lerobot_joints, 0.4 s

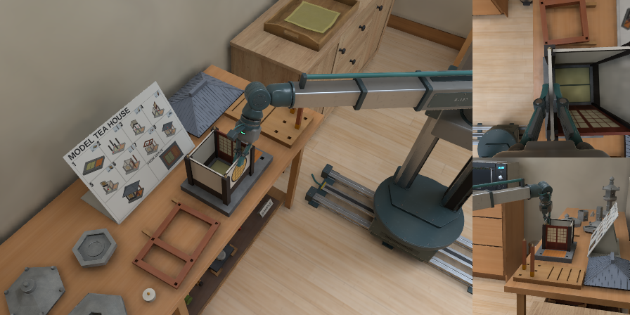R joints 47 96 190 190 20 -78 -49, 716 -614 182, 44 0 -90, 1 -100 0, 4. Torso joints 573. Base. Camera 1373 -176 1182, -52 -35 -78, -56 83 0
{"j1.pos": 47.4, "j2.pos": 95.7, "j3.pos": 189.6, "j4.pos": 189.5, "j5.pos": 19.7, "j6.pos": -78.1, "j7.pos": -49.0, "grip.pos": 4, "t1.pos": 573.3, "forward.pos": 0.0, "left.pos": 0.0, "turn_left.pos": 0.0}

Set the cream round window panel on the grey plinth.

{"j1.pos": 47.4, "j2.pos": 94.2, "j3.pos": 188.8, "j4.pos": 188.7, "j5.pos": 19.7, "j6.pos": -76.7, "j7.pos": -49.5, "grip.pos": 0, "t1.pos": 573.4, "forward.pos": 0.0, "left.pos": 0.0, "turn_left.pos": 0.0}
